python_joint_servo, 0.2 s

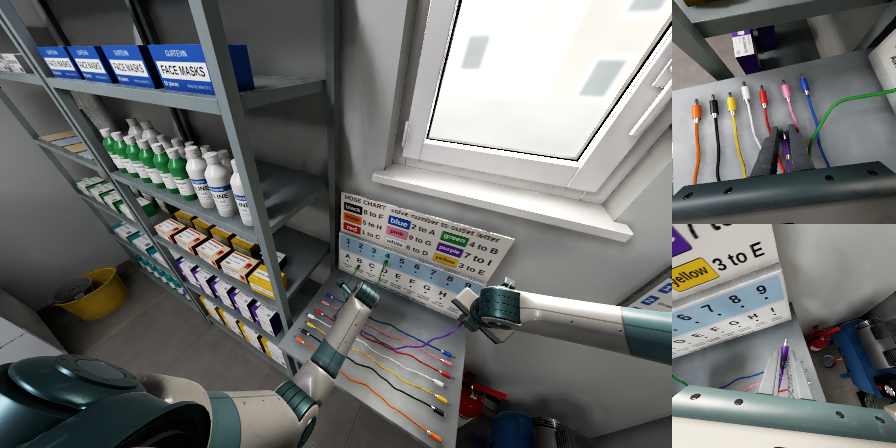R joints 82 39 -112 115 -136 70 -55, 613 -200 1019, 43 -5 -90, -52 -83 -20, 12. L joints 15 -8 -11 83 -29 -95 86, 587 202 838, 15 39 -91, 97 -24 6, 18. Torso joints 934. Base. Camera 136 31 1672, 73 29 -61, 37 -93 0
right.servo_j([1.429, 0.681, -1.956, 2.006, -2.374, 1.217, -0.962])
right.gripper.move(0.012)
left.servo_j([0.269, -0.141, -0.188, 1.450, -0.515, -1.651, 1.496])
left.gripper.move(0.018)
torso.move(0.934)
base.move(0.000, 0.000, 0.000)

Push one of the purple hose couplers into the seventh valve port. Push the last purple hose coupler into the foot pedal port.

right.servo_j([1.430, 0.681, -1.955, 2.007, -2.372, 1.217, -0.963])
right.gripper.move(0.000)
left.servo_j([0.270, -0.138, -0.242, 1.448, -0.502, -1.676, 1.543])
